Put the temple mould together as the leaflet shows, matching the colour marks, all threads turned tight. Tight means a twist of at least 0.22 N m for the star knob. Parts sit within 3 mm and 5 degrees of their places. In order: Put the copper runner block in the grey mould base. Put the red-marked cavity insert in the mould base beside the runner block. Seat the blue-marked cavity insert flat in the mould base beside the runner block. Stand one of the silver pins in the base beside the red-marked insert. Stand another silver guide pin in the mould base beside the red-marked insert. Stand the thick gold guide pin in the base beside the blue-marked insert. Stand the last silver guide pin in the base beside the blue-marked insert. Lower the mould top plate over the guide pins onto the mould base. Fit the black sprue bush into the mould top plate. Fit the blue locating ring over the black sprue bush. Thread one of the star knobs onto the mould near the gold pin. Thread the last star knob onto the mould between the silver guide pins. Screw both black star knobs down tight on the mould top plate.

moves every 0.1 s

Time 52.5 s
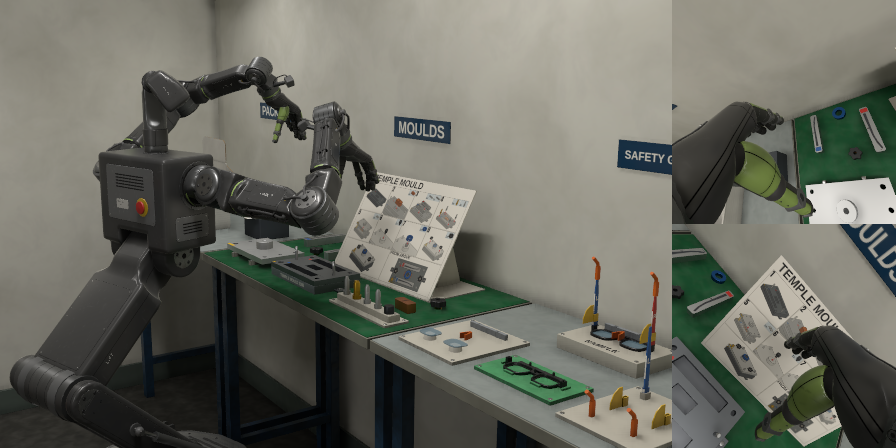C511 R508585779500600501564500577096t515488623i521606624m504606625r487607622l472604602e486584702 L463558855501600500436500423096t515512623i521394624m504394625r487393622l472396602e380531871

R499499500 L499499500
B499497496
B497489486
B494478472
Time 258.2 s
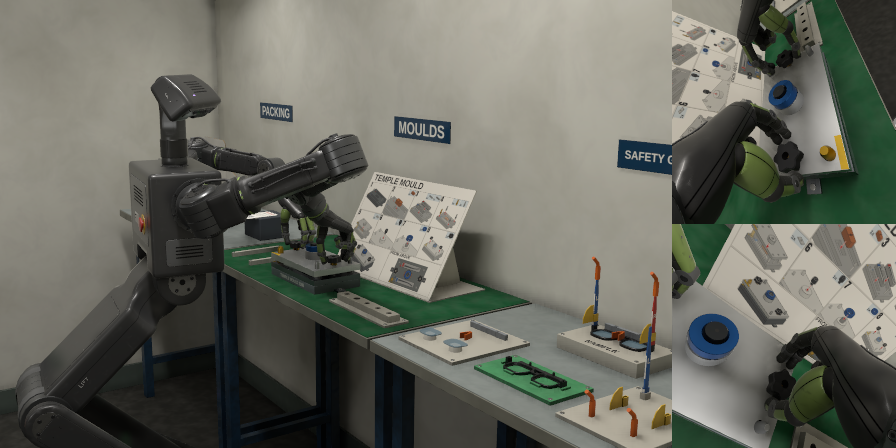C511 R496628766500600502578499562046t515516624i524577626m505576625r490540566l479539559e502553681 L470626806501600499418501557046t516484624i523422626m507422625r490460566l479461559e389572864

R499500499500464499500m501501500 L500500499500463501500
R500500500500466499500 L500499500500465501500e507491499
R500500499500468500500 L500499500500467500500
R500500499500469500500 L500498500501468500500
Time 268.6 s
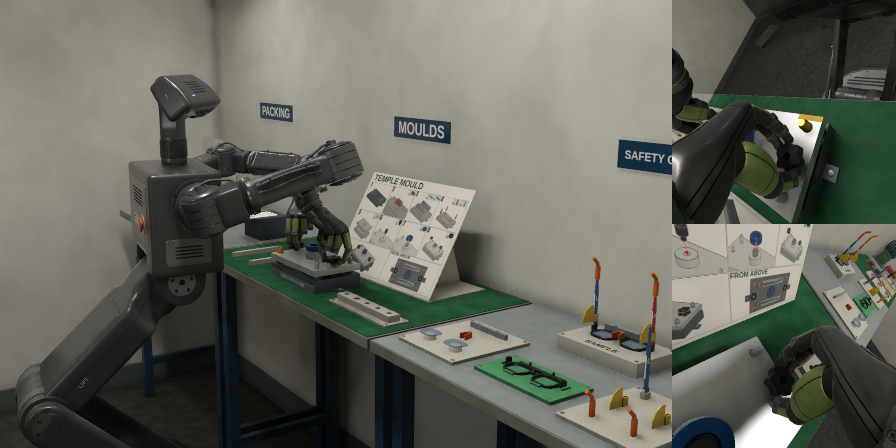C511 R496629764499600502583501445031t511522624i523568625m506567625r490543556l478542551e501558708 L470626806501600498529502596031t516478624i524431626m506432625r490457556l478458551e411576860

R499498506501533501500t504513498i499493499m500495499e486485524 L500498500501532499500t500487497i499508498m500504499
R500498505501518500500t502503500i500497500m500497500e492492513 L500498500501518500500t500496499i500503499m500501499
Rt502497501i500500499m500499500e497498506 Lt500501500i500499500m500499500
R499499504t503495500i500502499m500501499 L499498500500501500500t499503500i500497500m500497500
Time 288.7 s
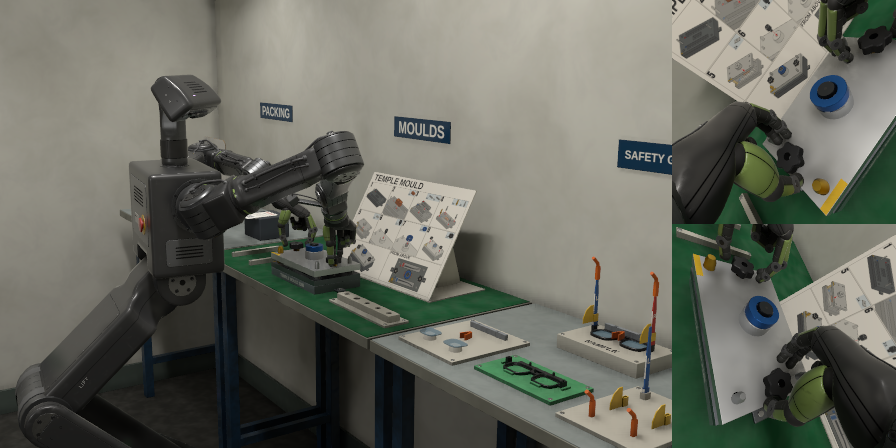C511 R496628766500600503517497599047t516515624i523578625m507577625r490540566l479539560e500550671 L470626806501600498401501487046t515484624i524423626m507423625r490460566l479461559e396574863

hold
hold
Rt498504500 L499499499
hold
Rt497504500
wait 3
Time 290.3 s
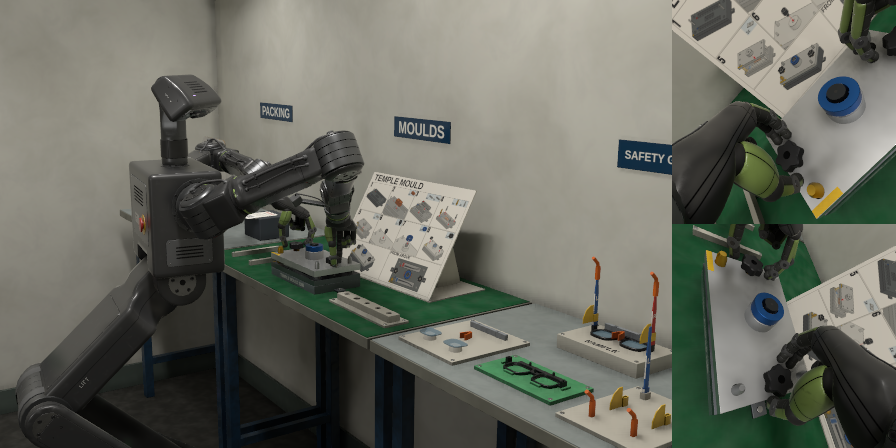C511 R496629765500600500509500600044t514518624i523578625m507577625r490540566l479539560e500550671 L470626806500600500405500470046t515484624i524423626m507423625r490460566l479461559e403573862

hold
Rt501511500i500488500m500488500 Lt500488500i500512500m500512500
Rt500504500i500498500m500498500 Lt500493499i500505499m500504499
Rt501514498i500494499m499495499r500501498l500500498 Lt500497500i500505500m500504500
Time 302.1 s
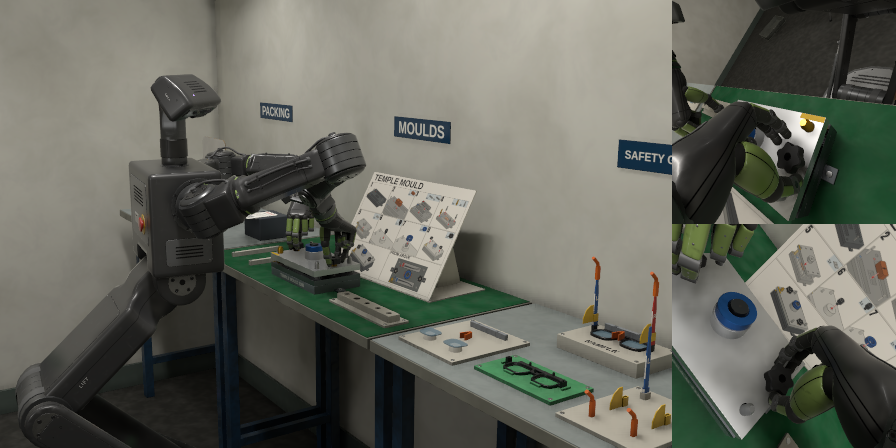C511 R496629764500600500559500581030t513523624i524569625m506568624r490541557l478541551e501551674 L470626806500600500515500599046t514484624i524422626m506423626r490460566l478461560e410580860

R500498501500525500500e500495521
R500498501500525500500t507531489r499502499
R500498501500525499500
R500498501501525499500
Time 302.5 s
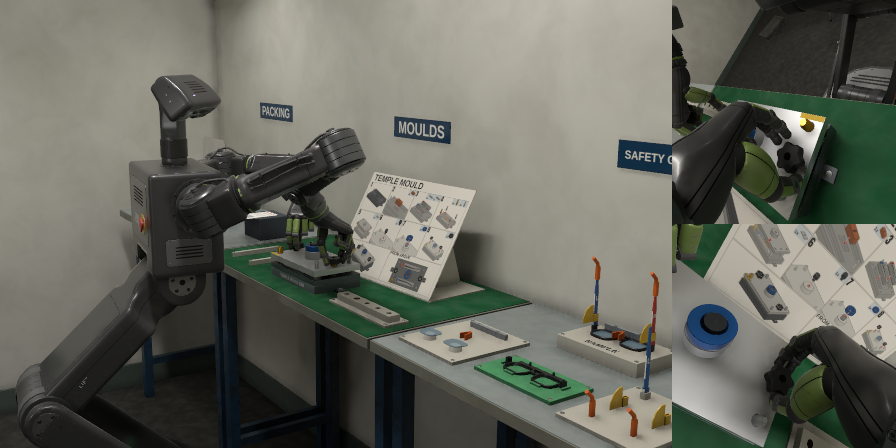C511 R496629764500600499581501558030t512523624i524568625m506568624r490542556l478542551e501549683 L470626806500600500515500599046t514484624i524422626m506423626r490460566l478461560e410580860

R501498501501525499500
R501498501500524500500t510531490e497495525
R501498501500519500500
R501498501500513499500
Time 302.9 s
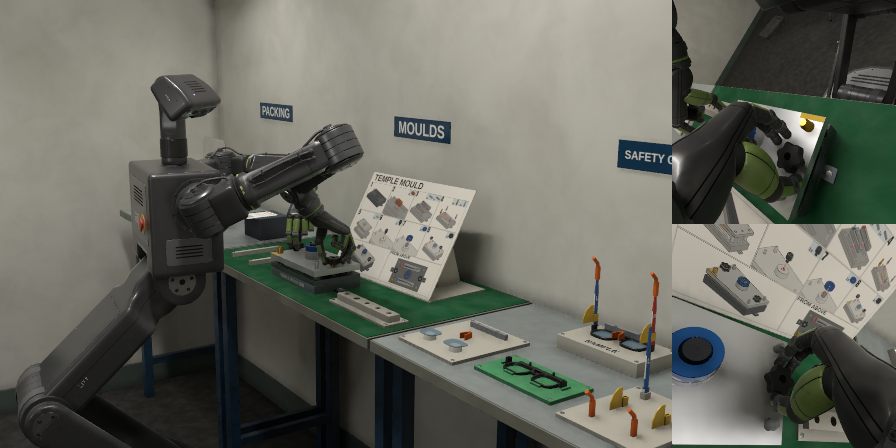C511 R496629764500600499596500527030t511523624i524568625m506568624r490543556l478542551e500548693 L470626806500600500515500599046t514484624i524422626m506423626r490460566l478461560e410580860

R501498501501509499500
R501498501501509500500t512531489
R501498501500509500500
R500499499500500500500
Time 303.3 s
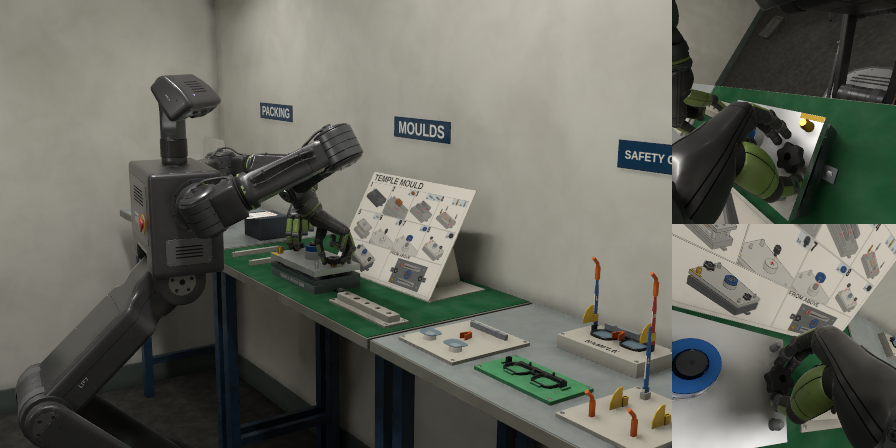C511 R496629764500600499599500517030t511523624i524568625m506568624r490543556l478542551e500548696 L470626806500600500515500599046t514484624i524422626m506423626r490460566l478461560e410580860

hold
R500499500t512531490i497487496
hold
hold
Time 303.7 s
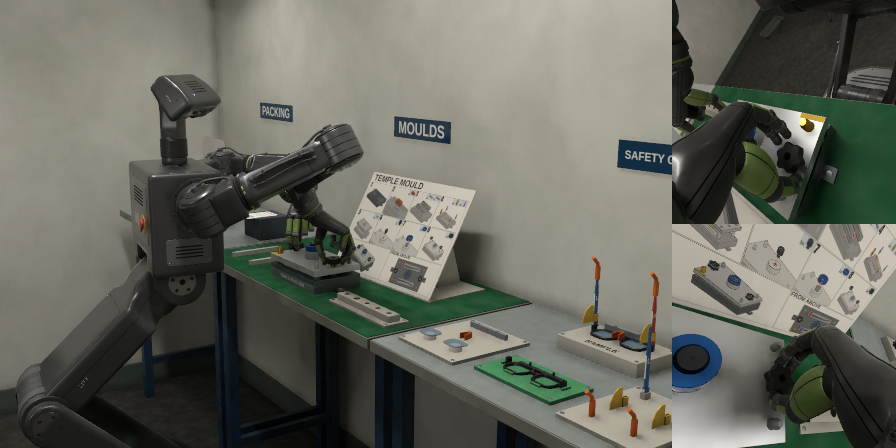C511 R496629764500600500598500520030t513523624i524569625m506568624r490543556l478542551e500548695 L470626806500600500515500599046t514484624i524422626m506423626r490460566l478461560e410580860

R500499500500506500500
R500499500500513500500
R500499500500519500500
R500499500501522499500t512531489i497486496
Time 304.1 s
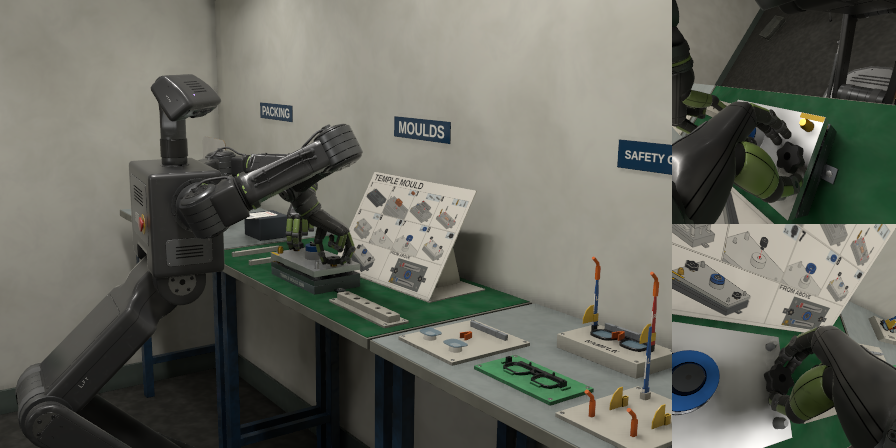C511 R496629764499600500600501500030t513523624i524569625m506568624r490543556l478542551e499549699 L470626806500600500515500599046t514484624i524422626m506423626r490460566l478461560e410580860

R500499500501521499500e496499518
R500499500500516500500
R500499500500509500500
R500499499500504500500
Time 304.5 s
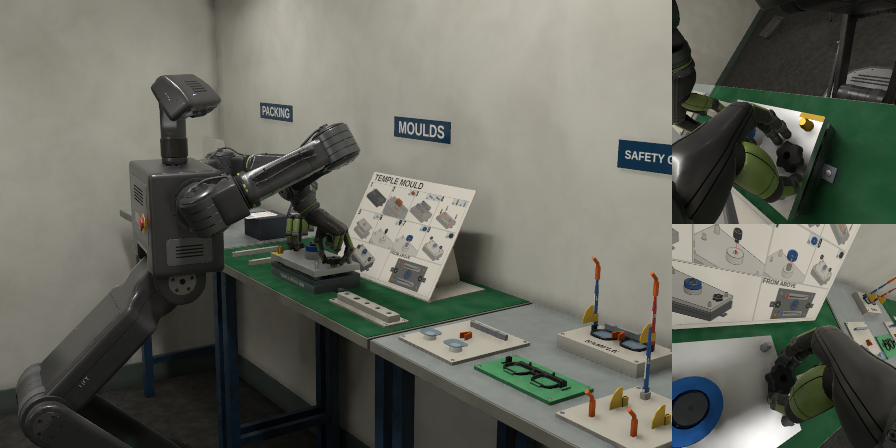C511 R496629764500600500598500482030t515524624i523569625m506569624r490543556l478542551e498549704 L470626807500600500515500599046t514484624i524422626m506423626r490460566l478461560e410580860

Rm500488495
hold
hold
R500499499500508500500
R500499499500515500500
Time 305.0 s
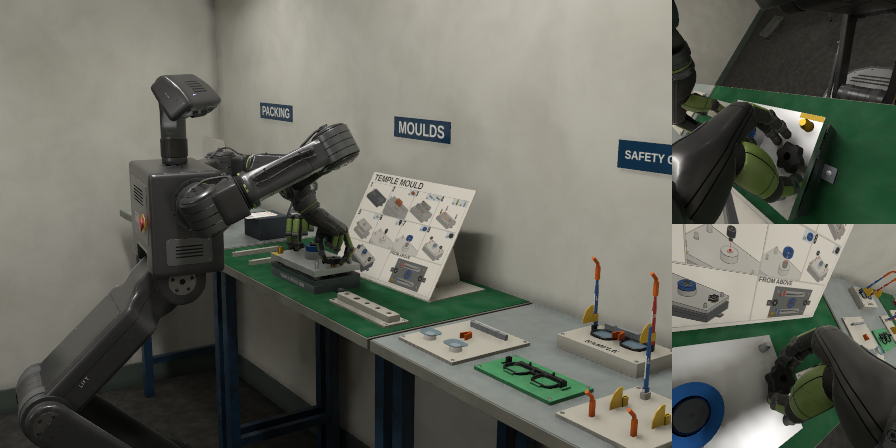C511 R496629764500600500597500475030t515524624i523569625m506569624r490543556l478542551e498549706 L470626806500600500515500599046t514484624i524422626m506423626r490460566l478461560e410580860

R500499498500517500500
R500499498500516500500
R500499498500510500500
hold
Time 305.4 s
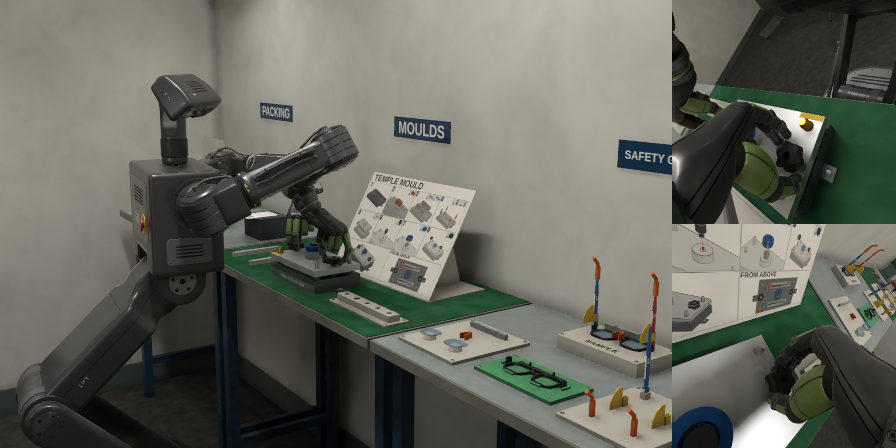C511 R496629764500600500591500459030t514524624i523569625m507569624r490543556l478542551e497550709 L470626807500600500515500599046t514484624i524422626m506423626r490460566l478461560e410580860

hold
hold
hold
R499499498500505500500
R499499498500508500500
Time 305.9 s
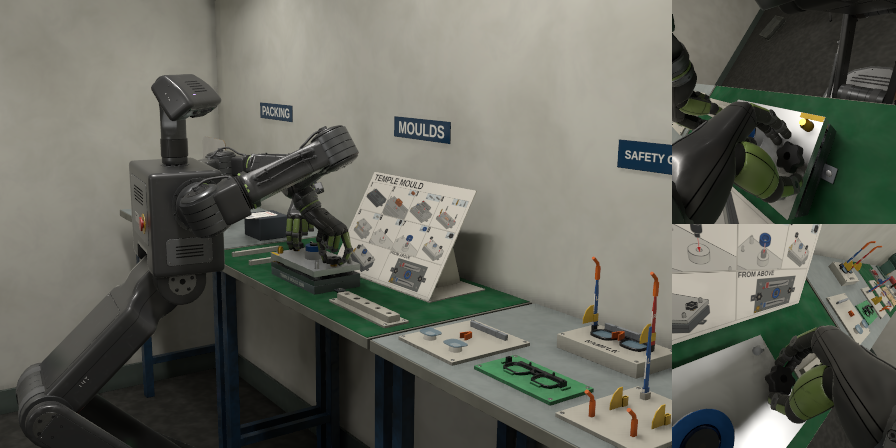C511 R496629764500600500589500455030t514524624i524569625m507570624r490543556l478542551e497550710 L470626806500600500515500599046t514484624i524422626m506423626r490460566l478461560e410580860

R500499498500509500500
R499499498500509500500
R499499497t513530490m499486495
hold
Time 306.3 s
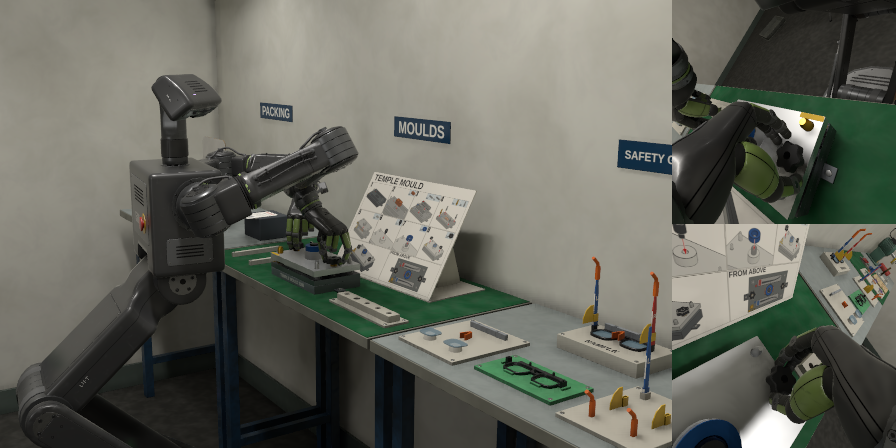C511 R496629765500600500586500449030t513524624i524568625m507570624r490543556l478542551e497551711 L470626807500600500515500599046t514484624i524422626m506423626r490460566l478461560e410580860

hold
hold
Rt515530490i497486496
hold
hold
R499499499500500500500
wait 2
R500499498
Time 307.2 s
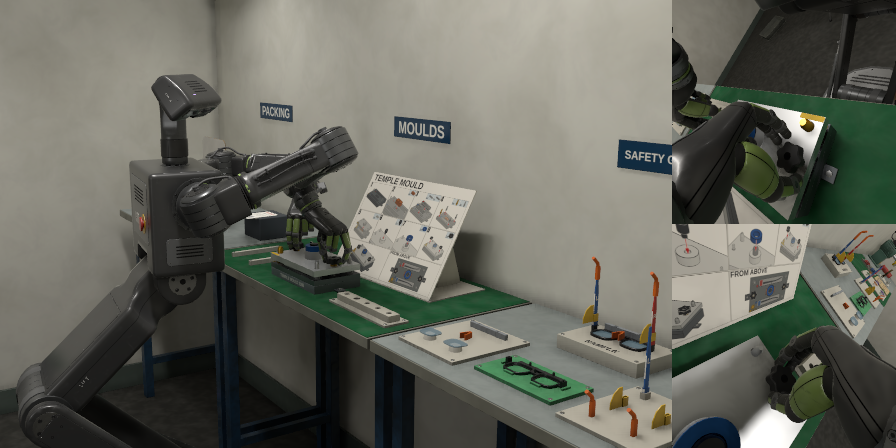C511 R496629765500600500586500450030t515524624i524569625m506570624r490543556l478542551e497551711 L470626806500600500515500599046t514484624i524422626m506423626r490460566l478461560e410580860

R499499499500500500500
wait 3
Rt510521494i498489497m499490497
Rt503506499i499497499m500497499
Rt500499500i500501500m500501500
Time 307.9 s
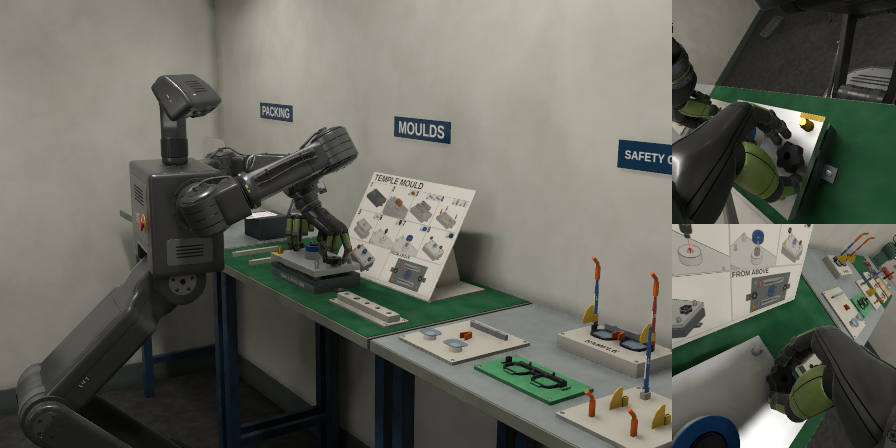C511 R496629765500600500587500451030t515524624i524569625m506570625r490543556l478542551e497551711 L470626806500600500515500599046t514484624i524422626m506423626r490460566l478461560e410580860

Rt500497500i500504500m500503500
Rt501494500i500505500m500505500
Rt501491500i499508500m500508500r500497503l500499501
Rt500494500m500506500r500498506l501498505
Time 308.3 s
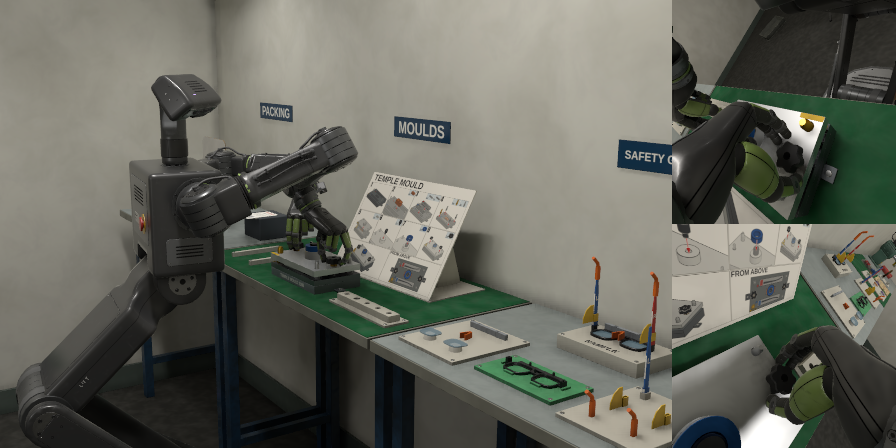C511 R495629765500600500587500450040t515520624i524574625m506575625r490543556l478542551e497551711 L470626806500600500515500599046t514484624i524422626m506423626r490460566l478461560e410580860

Rt500498500i500503500m500501500r500499505l500498504
R500497499500501500500r500500503 L500496499
R500487498500503500500i500499500r500500502l501498503 L500484499500499500500
R500476496500501500500t500499500i500501500m500501500r500500502l501499503 L499471500500496500500t501502501i500498500m500497500
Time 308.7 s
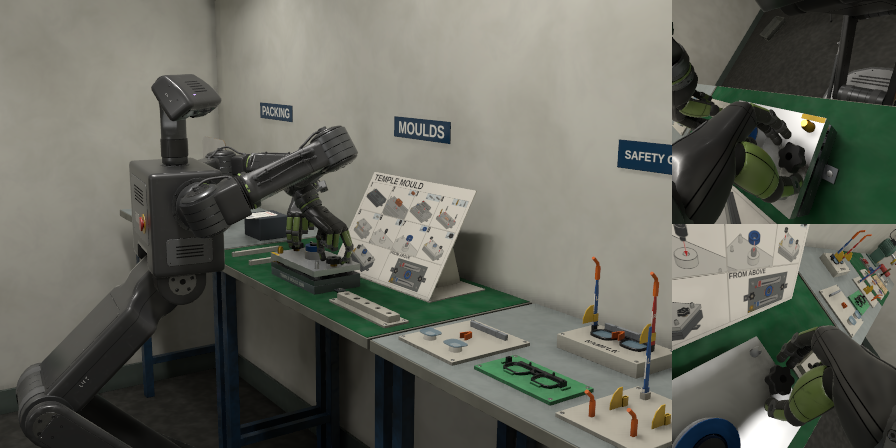C511 R496627765500600500585500448047t515516624i524578625m506578625r490540562l478539555e497550711 L470623807500600500514500599046t514484624i524422626m506423626r490460566l478461560e410579860

R500465496500493500500r500500502 L495462504501487500500
R501460494500485500500t500496500i500504500m500504500r500500502 L488461510501479500500t500505500i500495500m500495500
R505463485500481500500i500503500r500500502l500500501 L478470522500476500500e454490510
R510472474500479500500t500495500i500504500m500504500r500500502l500500501 L471480533500475500500t500505500i500495500m500495500e443496509
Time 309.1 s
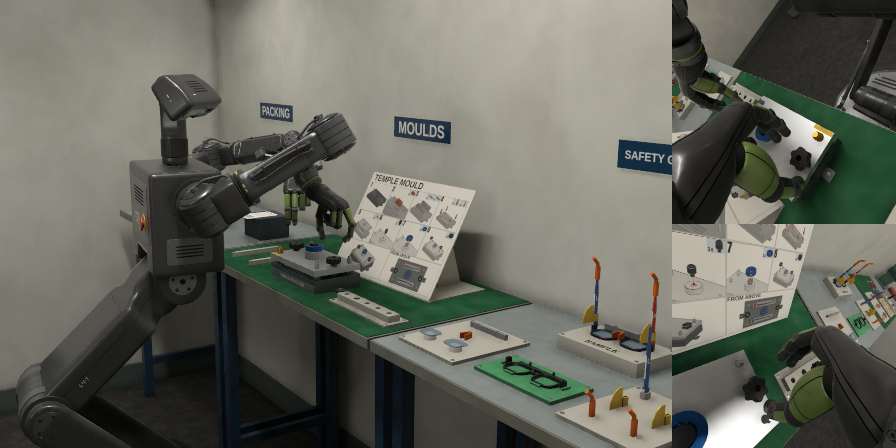C511 R497612761500600500594500465053t515513624i524581625m506581625r490540564l479538558e496542700 L465609812500600500487500599055t515488625i524418626m506418626r490460566l478461560e398574863

R515481465500478500500t500497500r500500502 L468487538500475500500e439503505
R517487459500479500500t500496500i500504500m500504500l501501501 L468491537500477500500t500504500i500496500m500496500e443505500
R518491457500480500500 L472493531500481501500
R517493459500482500500t500497500i500503500m500503500e493512435 L479494524500485501500
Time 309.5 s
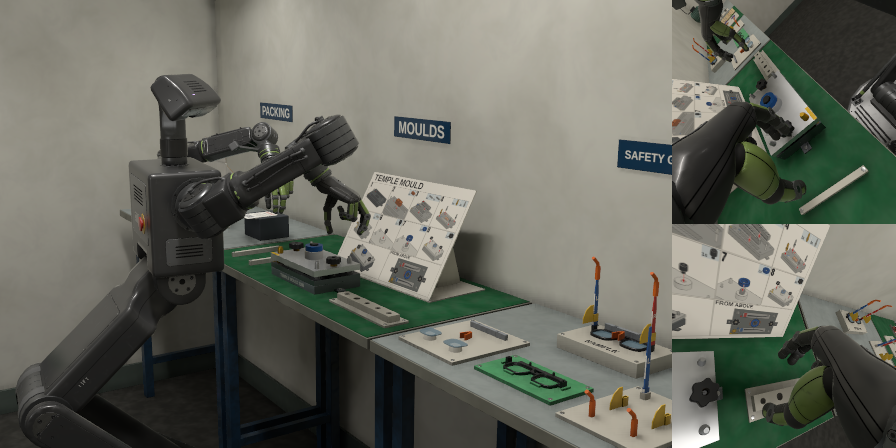C511 R504605745500600500600500497061t515509624i524585625m506585625r490540566l479539559e497543671 L451604828500600500454500589064t515492625i524414626m506414626r490460566l478461560e373576864

R514495465500485500500e490513446 L489496513501492500500
R510496474500489500500e491512460 L497498503501498500500
R506498487499494500500
R502499496
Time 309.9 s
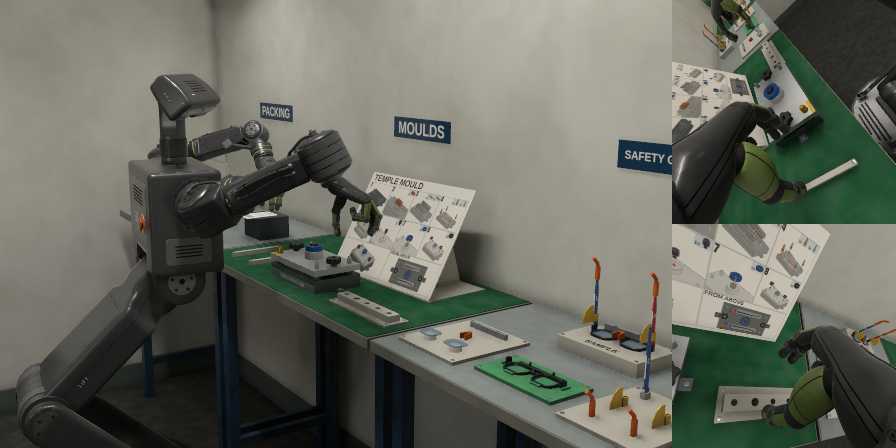C511 R509604734500600500599500514064t515507624i524586625m506586625r490540566l479539559e493548654 L449603832500600500448500585065t515493624i524413626m506413626r490460566l478461560e368576863

R500499500500500500500
hold
L499499499
hold
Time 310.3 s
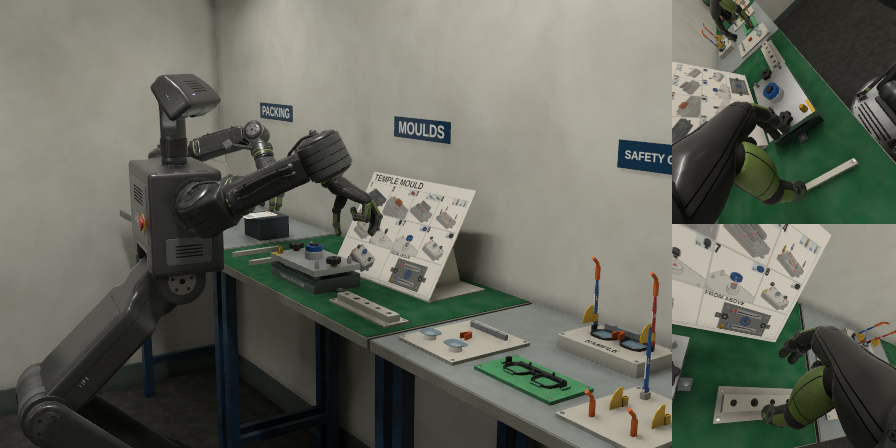C511 R509603734500600500599500514064t515507624i524586625m506586625r490540566l479539559e493548654 L449604832500600500448500585065t515493624i524413626m506413626r490460566l478461560e368576863

hold
hold
hold
hold
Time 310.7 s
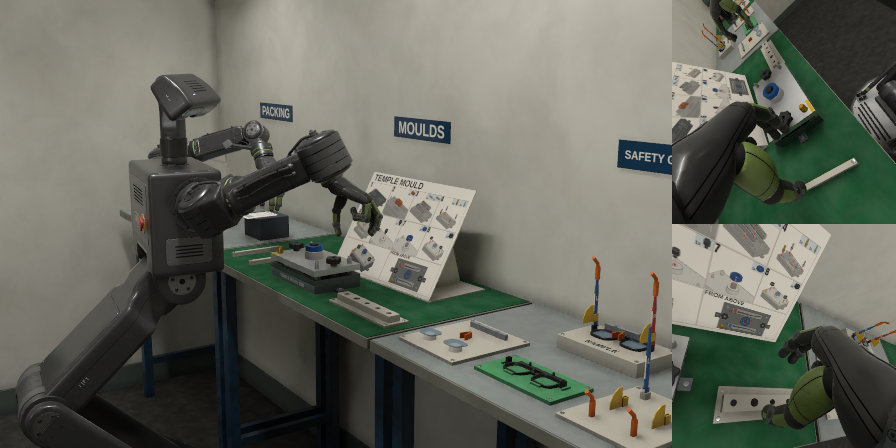C511 R509604734500600500599500514064t515507624i524586625m506586625r490540566l479539559e493548654 L448604832500600500448500585065t515493624i524413626m506413626r490460566l478461560e368576863

hold
hold
hold
hold
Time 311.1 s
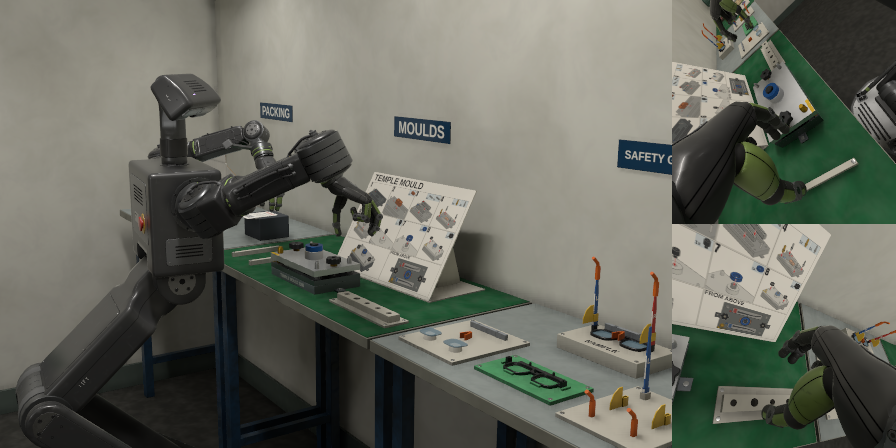C511 R509604734500600500599500514064t515507624i524586625m506586625r490540566l479539559e493548654 L448604832500600500448500585065t515493624i524413626m506413626r490460566l478461560e368576863

done
